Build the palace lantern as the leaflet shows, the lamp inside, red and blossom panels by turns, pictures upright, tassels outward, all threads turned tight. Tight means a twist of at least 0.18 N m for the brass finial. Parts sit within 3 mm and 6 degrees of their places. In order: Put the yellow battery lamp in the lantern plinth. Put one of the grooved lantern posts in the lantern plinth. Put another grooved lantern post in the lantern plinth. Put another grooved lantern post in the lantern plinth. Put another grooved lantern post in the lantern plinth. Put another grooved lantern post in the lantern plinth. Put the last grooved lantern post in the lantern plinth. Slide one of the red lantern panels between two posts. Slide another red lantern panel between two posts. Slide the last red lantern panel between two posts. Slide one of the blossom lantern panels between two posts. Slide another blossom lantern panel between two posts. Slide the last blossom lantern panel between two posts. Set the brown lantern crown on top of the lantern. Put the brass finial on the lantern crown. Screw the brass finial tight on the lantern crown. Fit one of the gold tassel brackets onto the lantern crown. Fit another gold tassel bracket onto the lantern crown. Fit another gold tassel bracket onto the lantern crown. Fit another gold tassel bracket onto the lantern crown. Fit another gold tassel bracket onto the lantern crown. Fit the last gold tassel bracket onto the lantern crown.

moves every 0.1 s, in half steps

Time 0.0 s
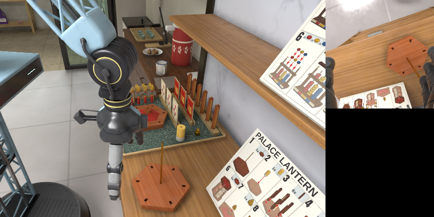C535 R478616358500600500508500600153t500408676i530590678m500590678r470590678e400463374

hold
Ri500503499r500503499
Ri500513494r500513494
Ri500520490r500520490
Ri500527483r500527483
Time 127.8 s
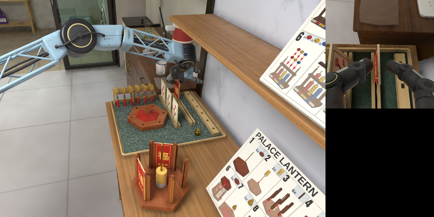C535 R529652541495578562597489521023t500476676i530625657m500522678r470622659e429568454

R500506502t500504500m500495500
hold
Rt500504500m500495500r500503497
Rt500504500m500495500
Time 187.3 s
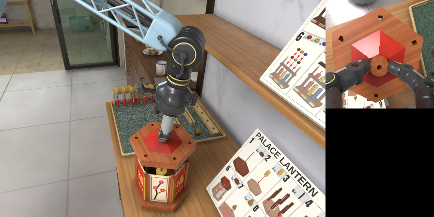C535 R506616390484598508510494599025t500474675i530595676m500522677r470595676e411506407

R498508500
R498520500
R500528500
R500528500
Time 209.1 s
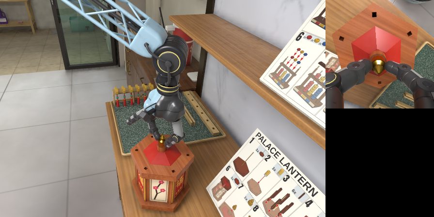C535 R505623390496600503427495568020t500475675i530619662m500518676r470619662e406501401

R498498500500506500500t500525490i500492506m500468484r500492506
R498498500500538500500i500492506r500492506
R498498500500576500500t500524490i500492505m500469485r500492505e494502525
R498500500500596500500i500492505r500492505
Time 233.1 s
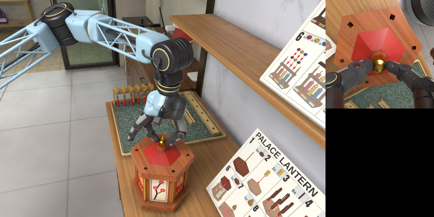C535 R505624390495600501408495538020t500476675i530594677m500519677r470594676e417559461

hold
R498500500500502500500
hold
hold
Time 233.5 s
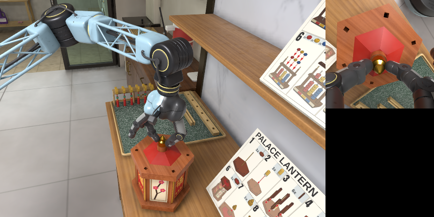C535 R505624390495600502411495546020t500476675i530594677m500519677r470594676e417559461

R498500498500504500500t500513495m500481492
R498500498500508500500t500504499m500494498
Rt500499500m500501500
hold
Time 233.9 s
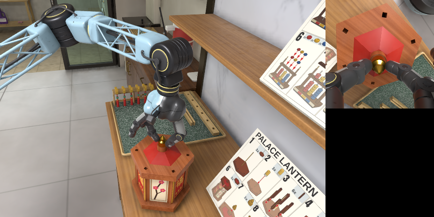C535 R505624390495600502413495549022t500474676i530594677m500520677r470594676e417559461

hold
R500500500500498500500t500500499m500501500
R500500500500488500500t500497500m500503500e502502500
R500500500500472500500t500494500i500511494m500508500r500511494
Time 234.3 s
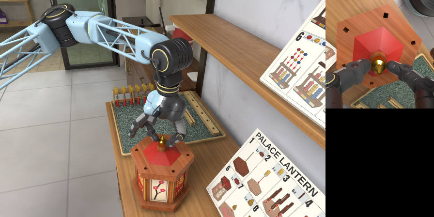C535 R505624390495600502410495544027t500472675i530595676m500523677r470595676e417559461

R500500500500450500500t500494500i500517491r500520489e495488497
R500500500500430500500t500497500i500517490
R500500500500416500500i500516489r500514491e489474496
R500498500502412500500t500501500i500514489r500512491
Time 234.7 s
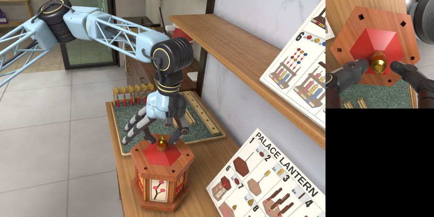C535 R505624390495600499400495493038t500468676i530616664m500529677r470616664e416555460

R500500500500410500500r500510492e487470494
R500500500500410500500i500506495
R498500500500410500500e483468495
R498498500500410500500
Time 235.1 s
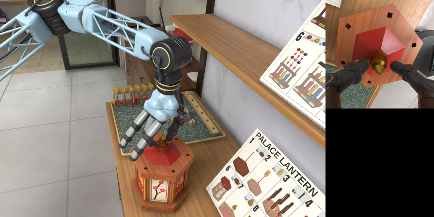C535 R505624390496600497426495433037t500469676i530624657m500529677r470624658e413548459

R500500500500410500500e482464491
R500498502500410500500
R500498500500410500500e481458485
R498498500500410498500
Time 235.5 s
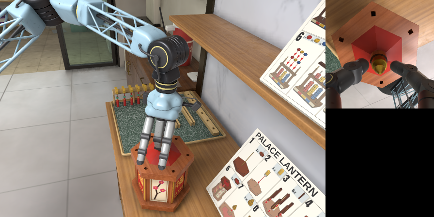C535 R505624390498600495483495402037t500469676i530624657m500529677r470624657e410539455

R498500500500410498500e480456481
R498498500500410500500
R500498500500410500500e484454470
R500500500500410500500
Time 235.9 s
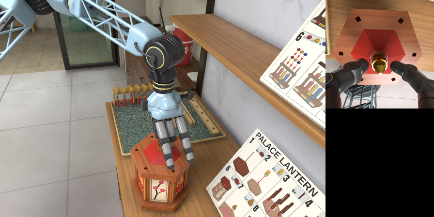C535 R505624390502600495547495412037t500469676i530624657m500529677r470624657e406529450

R500500500500410500500e487454464
R500498500500412500500
R498498500500412500500e490454457
R498498500502410500500
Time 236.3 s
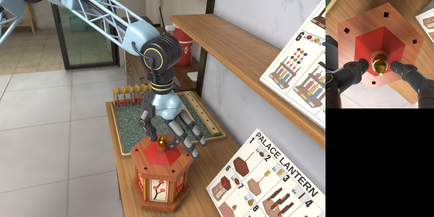C535 R505624390504600497591495459037t500469676i530624657m500529677r470624657e403519442

R500500500502406500500e493458448
R500500498500420500500
R500498500500456500500
R500498502
